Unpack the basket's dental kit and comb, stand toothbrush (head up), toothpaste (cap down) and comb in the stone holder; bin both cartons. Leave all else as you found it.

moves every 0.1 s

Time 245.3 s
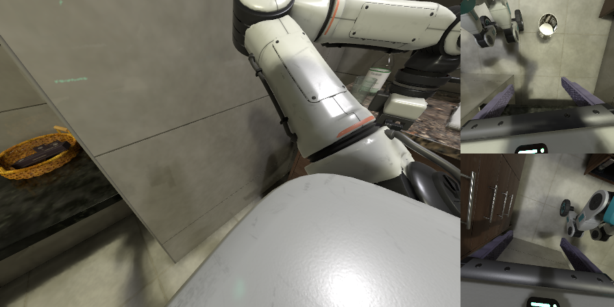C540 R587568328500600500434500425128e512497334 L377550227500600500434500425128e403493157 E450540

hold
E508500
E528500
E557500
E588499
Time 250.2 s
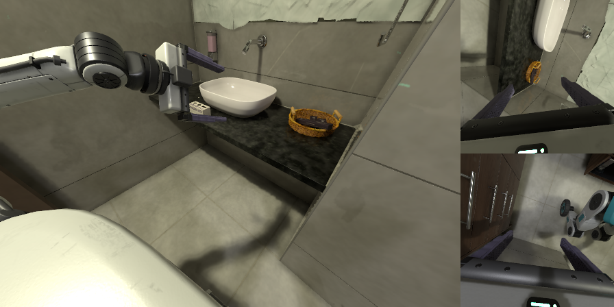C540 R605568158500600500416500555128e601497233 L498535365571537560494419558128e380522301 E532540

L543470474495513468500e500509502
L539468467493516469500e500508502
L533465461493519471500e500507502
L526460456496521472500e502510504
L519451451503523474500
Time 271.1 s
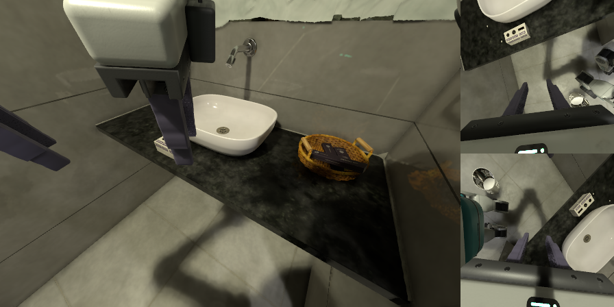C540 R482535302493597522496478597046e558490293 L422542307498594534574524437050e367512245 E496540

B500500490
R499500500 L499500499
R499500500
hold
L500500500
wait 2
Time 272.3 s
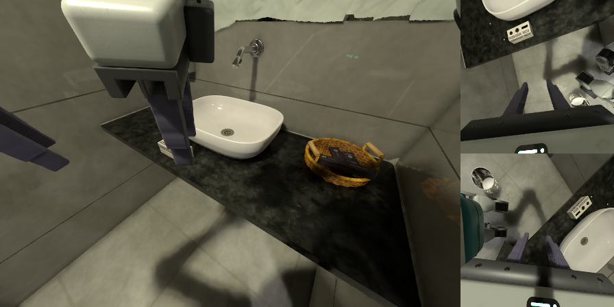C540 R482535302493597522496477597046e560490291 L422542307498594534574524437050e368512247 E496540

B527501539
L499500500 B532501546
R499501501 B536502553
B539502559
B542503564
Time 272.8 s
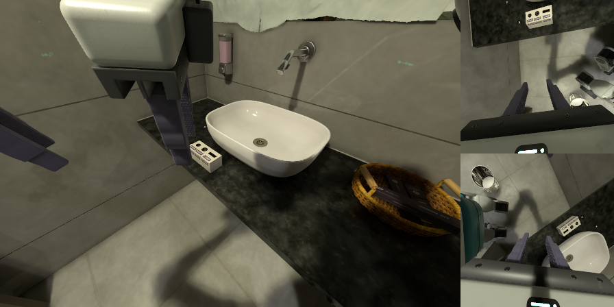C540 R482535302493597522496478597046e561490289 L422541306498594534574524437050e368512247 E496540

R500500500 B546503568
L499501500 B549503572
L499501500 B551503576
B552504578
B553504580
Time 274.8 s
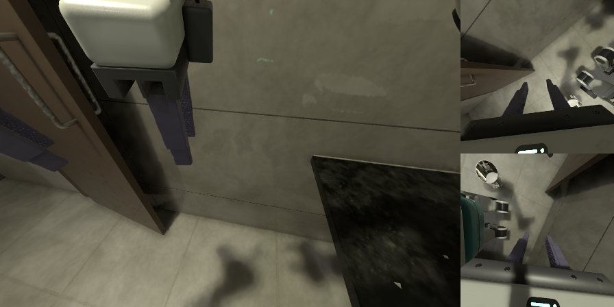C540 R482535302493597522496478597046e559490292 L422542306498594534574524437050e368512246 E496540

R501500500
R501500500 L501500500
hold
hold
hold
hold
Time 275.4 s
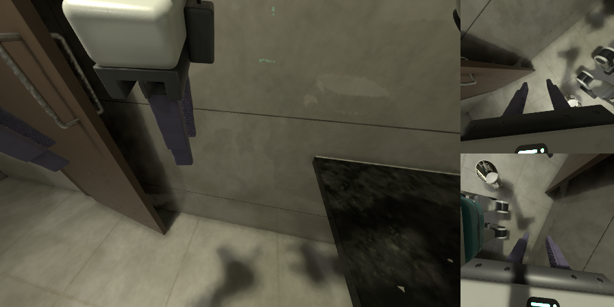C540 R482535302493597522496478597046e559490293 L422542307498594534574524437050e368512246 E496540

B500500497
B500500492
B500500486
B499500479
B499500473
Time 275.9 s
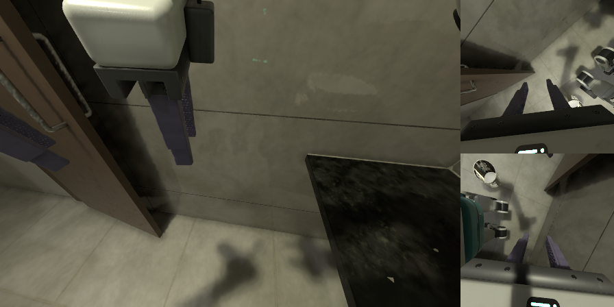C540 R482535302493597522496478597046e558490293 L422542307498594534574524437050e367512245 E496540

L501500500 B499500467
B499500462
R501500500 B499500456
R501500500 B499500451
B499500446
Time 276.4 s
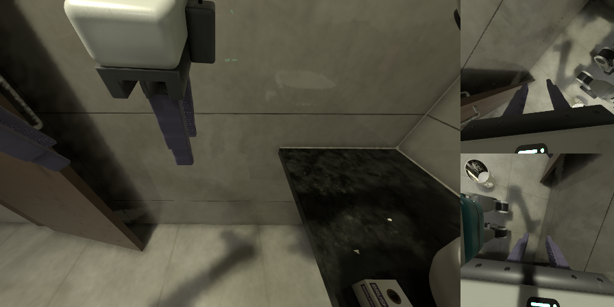C540 R482535302493597522496478597046e558490294 L422542307498594534574524437050e367512243 E496540

B499500441
B498500437
L501500501 B498500433
B498500430
B498500427
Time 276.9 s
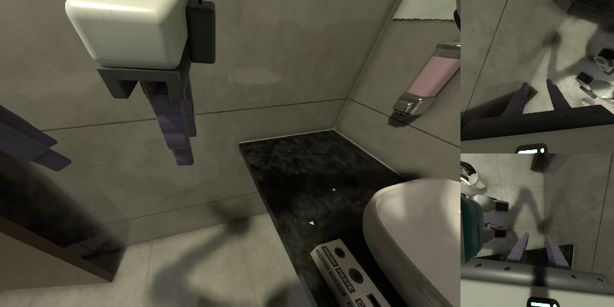C540 R482535303493597522496478597046e557490294 L423542307498594534574524437050e367512243 E496540

B498500424
B498501422
R501500500 B498501420
B498500418
B498500417
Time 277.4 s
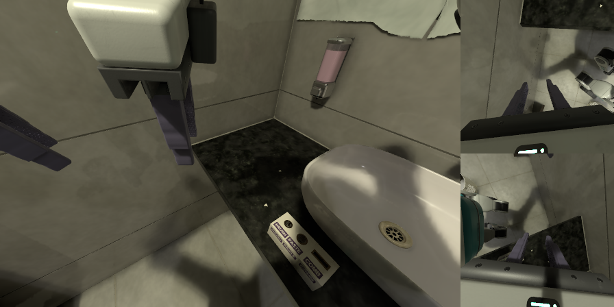C540 R483535303493597522496478597046e557490295 L423542307498594534574524437050e367512242 E496540

B498500417
B498500418
B498500419
B498500419
B498500420
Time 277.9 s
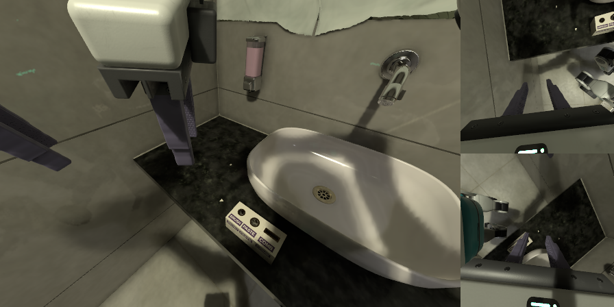C540 R483535303493597522496478597046e557490295 L423542307498594534574524437050e367512242 E496540

B499500422
B499501425
B498501428
B498500431
B498500435
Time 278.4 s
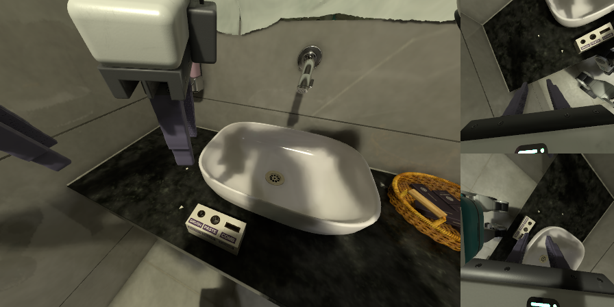C540 R483535303493597522496478597046e558490294 L423542307498594534574524437050e367512243 E496540

B499500439
R499500500 B499500443
B499500448
B499500453
L499500499 B499500458
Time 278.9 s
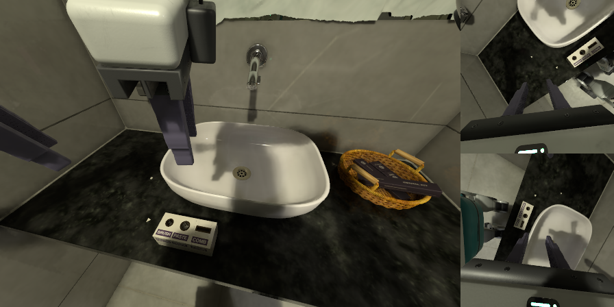C540 R482535303493597522496478597046e558490294 L423542307498594534574524437050e367512244 E496540

B499500464
B499500470
B499500475
R499500500 B499500481
B500500488
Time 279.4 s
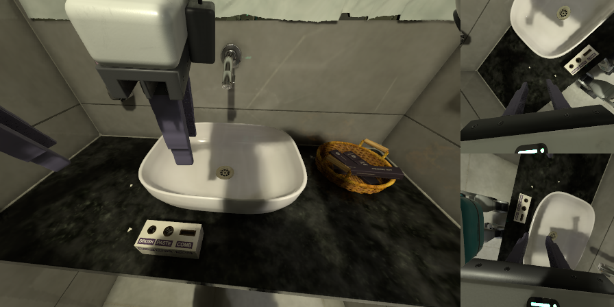C540 R482535303493597522496478597046e559490293 L422542307498594534574524437050e368512246 E496540

L499500499 B500500494
hold
hold
hold
hold
R516504505499502499500 L507498512498498490500
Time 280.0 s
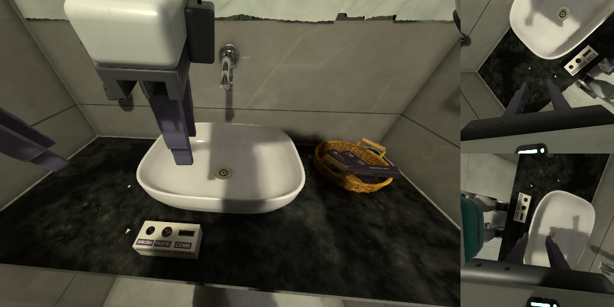C540 R482535303493597522496478597046e559490293 L422542306498594534574524437050e368512246 E496540

R533508510498503499500 L515496525495497478500
R545511514496505499500e541504499 L522494534492496470500
R552512515496506498500e545503494 L526491538490495466500
R556512516496506497500e545510495 L530488535488496464500
R557514517496506497500e543516496 L535486531486496464500
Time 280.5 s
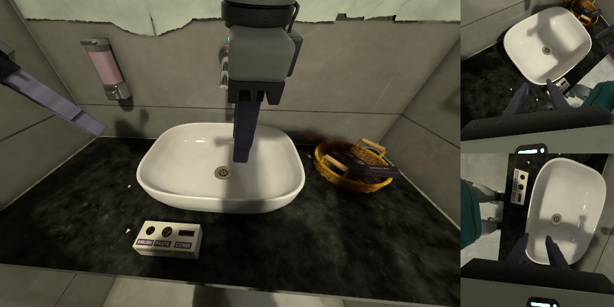C540 R507541310498599517505483598046e581494292 L435538323548586518577469444050e369515254 E496540

R557514517496506496500e542511489 L541483523484497465500
R557513517496506496500e539508484 L546480514483498466500
R556512516496506497500e536512485 L545478502481500467500
R556513516496506497500e533514486 L542478491479502467500
R557514517497506496500e529509483 L537480477478504468500
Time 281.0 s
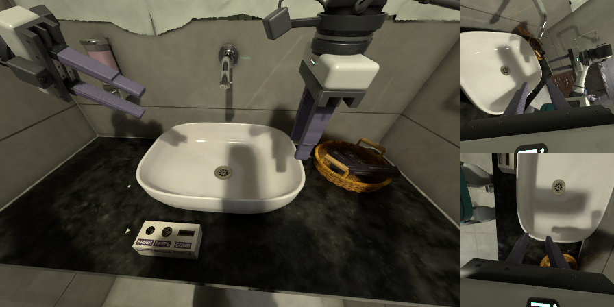C540 R539549318504600509515491598046e603501284 L459527328591542495538413469050e373522265 E496540

R557513517497507496500e526509483 L530481467478506470500
R557512516497507496500e523513486 L523483466481506474500
R557513517497506496500e519510486 L517487472485506480500
R556513517497506496500e516506485 L509493484491504488500
R556512517497506496500e513508489
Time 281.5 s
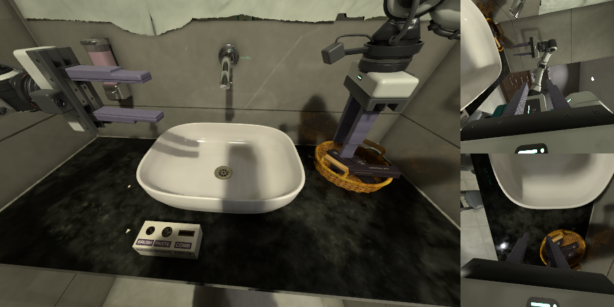C540 R571556327511599501527496596046e615507275 L470519313598497479497400499050e370533262 E496540

R557513517497506495500e511511493 L500500499
R557513517498506495500e508510495
R557513517498506495500e506509497
R556512518498506495500e503508500
R555512518498506496500e500506503
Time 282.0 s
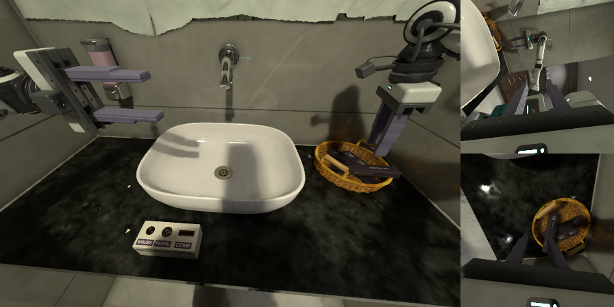C540 R603563335518598493538500593046e620512272 L470519313598497479496400499050e370533262 E496540

R554512517498506496500e498505505
R547510515499505495500
R536508512499504496500
R520504508
hold
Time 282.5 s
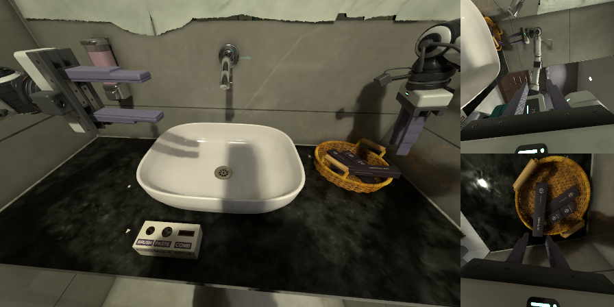C540 R625569341522597487546501589046e618515276 L470519313598497479497400499050e370533261 E496540

hold
hold
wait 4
R499500500
hold
hold
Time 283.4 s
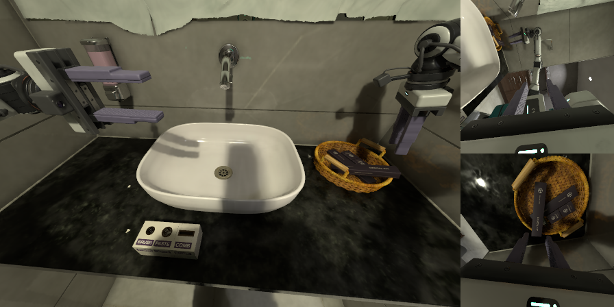C540 R625568342522597488545500589046e618515276 L470519313598497479496400499050e370533262 E496540

hold
R500515499499498500500
R501530498498496500500
R503538497498496501500
R504538497499497501500
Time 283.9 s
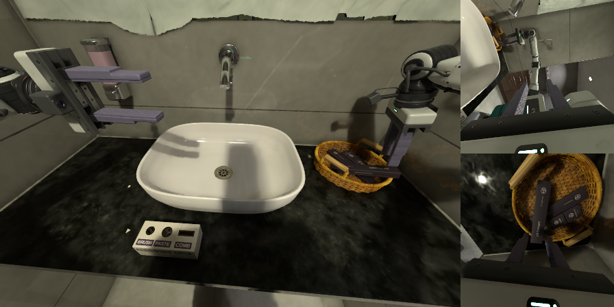C540 R626582341522597487541503591046e620519275 L470519313598497479497400499050e370533262 E496540

R505532497
R505525497
R504517498
R502511499
R501505499
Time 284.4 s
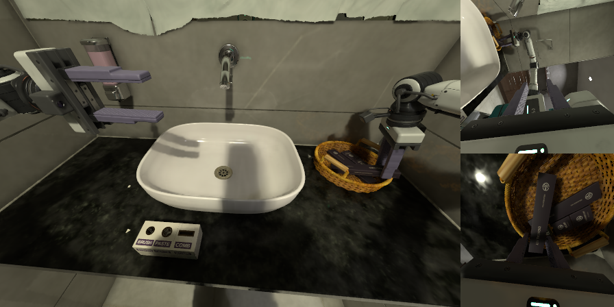C540 R628592340522597487540503591046e622523274 L470519313598497479497400499050e370533262 E496540

hold
hold
R500500500500500501497
hold
hold
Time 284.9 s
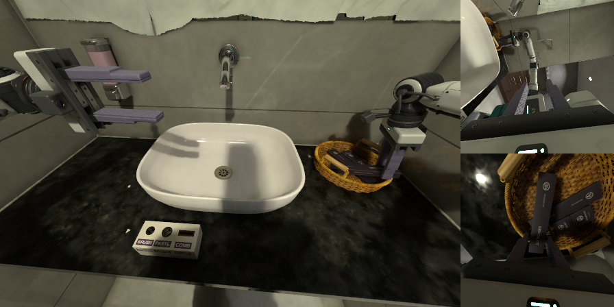C540 R628592339521597487540503591046e622524273 L470519313598497479497400499050e370533262 E496540

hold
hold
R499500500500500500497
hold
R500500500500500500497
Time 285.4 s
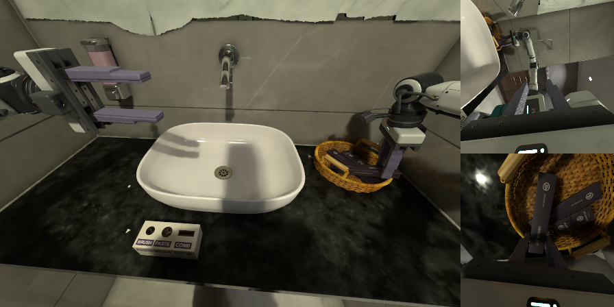C540 R628592339521597487540503591038e622524273 L470519313598497479496400499050e370533262 E496540

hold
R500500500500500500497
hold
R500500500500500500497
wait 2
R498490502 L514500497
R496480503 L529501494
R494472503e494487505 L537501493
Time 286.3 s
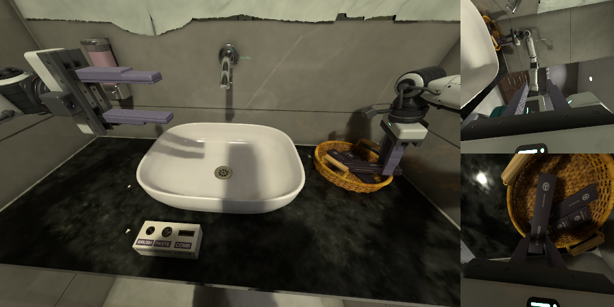C540 R627588340521597487540503591037e621522274 L477519312598497479497400499050e371533263 E496540

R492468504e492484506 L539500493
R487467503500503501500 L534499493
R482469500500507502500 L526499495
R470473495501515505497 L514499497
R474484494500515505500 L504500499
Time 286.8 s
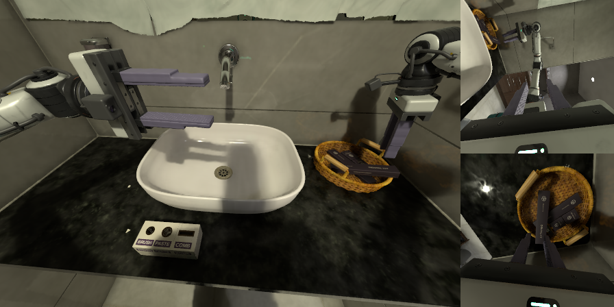C540 R617571341516598486551504586034e618515276 L492519308598497478497400499050e375533269 E496540

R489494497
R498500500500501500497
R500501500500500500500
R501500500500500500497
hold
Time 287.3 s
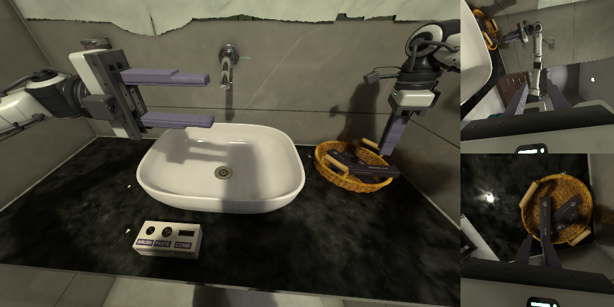C540 R614570340513598485556505583025e617515277 L492519308598497479496400499050e375533269 E496540

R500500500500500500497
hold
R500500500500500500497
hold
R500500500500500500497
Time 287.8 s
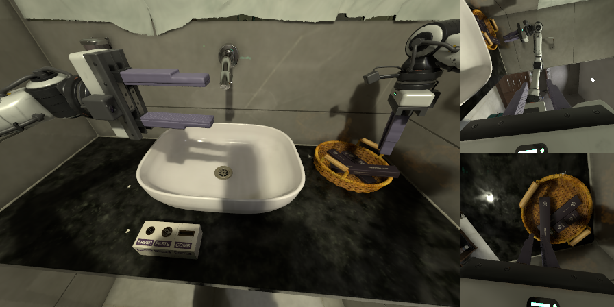C540 R614570340513598485556505583019e617515277 L492519308598497479496400499050e375533269 E496540

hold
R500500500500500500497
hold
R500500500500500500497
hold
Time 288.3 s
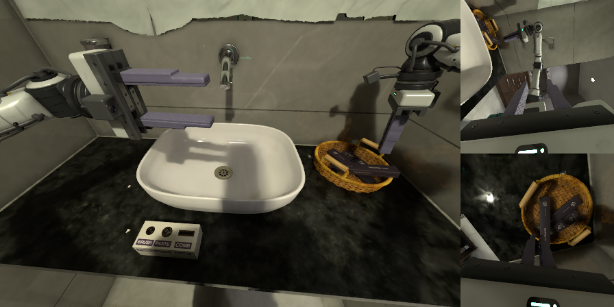C540 R614570340513598485556505583010e617515277 L492519308598497479496400499050e375533269 E496540

R500500500500500500497
hold
R501501500500500500540
R503504500500498499540
R507508501500496499540
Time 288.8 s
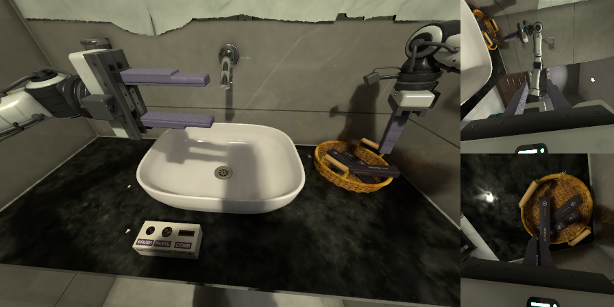C540 R615570340514598485555505583005e617515277 L492519308598497479496400499050e375533269 E496540

R510511502500495498540
R511512502501495498537
R511513501501494498500
R512513501500494498500
R512513502500494498500
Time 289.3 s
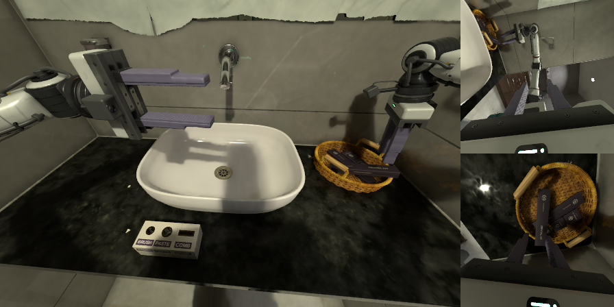C540 R621577341519597487546503589046e619518275 L492519308598497479497400499050e375533269 E496540

R511514502501494498500
R510517500501495498500
R509520499500497498500
R508521499
R506521498
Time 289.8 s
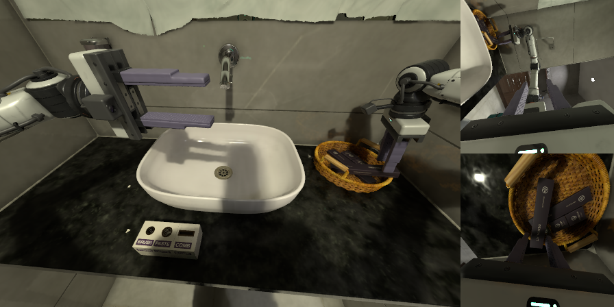C540 R626587341523597489540501592046e621522274 L492519308598497479497400499050e375533269 E496540

R504517498
R503511499
R501505500
hold
hold
R500500500500500500497
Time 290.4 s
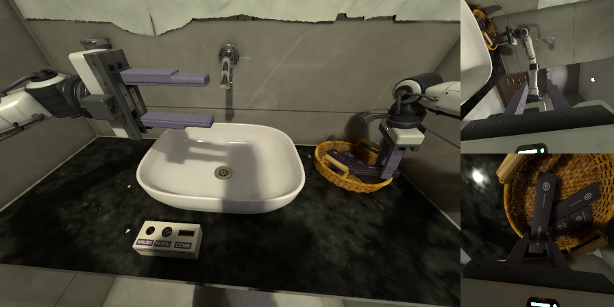C540 R628592340523597489540501592046e622524273 L492519308598497479496400499050e375533269 E496540

hold
hold
hold
R500500500500500500497
R500500500500500500497
R500500500500500500497
